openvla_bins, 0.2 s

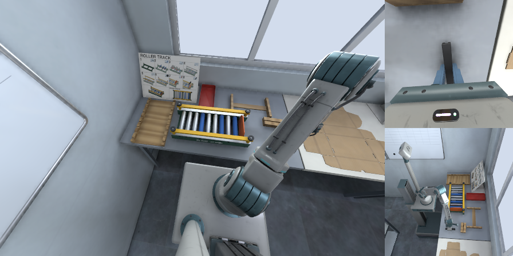R 542 98 781, 0 53 85, 99 12 -8, 17. Base. Camera 732, 0 -52 -85

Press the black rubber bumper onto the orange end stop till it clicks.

128 128 128 128 128 128 0 128 128 128
